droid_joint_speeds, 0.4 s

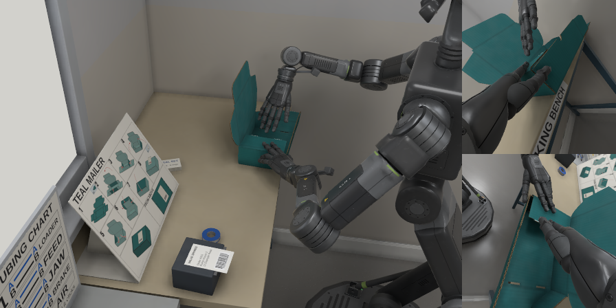R joints 42 37 -33 80 73 -90 -62, 479 -260 921, -2 -17 -98, 10 98 -18, 30, tips 55 104 74, 27 143 98, 4 154 102, -18 145 98, -40 122 85. L joints 37 28 -85 98 -29 -36 75, 423 -45 829, 43 -27 -86, -63 59 -50, 50, tips 70 -88 85, 31 -149 90, 6 -158 97, -13 -114 119, -32 -103 103. Torso joints 386. Base. Camera 18 1269 1901, 32 -74 -59, -92 -40 1

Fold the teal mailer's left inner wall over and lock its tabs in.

[-0.05, -0.12, -0.06, -0.17, -0.01, 0.11, -0.25, 0.70, 0.000, 0.000, 0.000, -0.001, -0.002, 0.001, 0.000, 0.000, 0.000, 0.000, 0.000, 0.000, 0.000, 0.000, 0.000, 0.00, 0.00, 0.00, 0.00, 0.00, 0.00, 0.00, 0.52, 0.000, 0.000, 0.000, 0.000, 0.000, 0.000, 0.000, 0.000, 0.000, 0.000, 0.000, 0.000, 0.000, 0.000, 0.000, 0.000, 0.000, 0.000, 0.000]
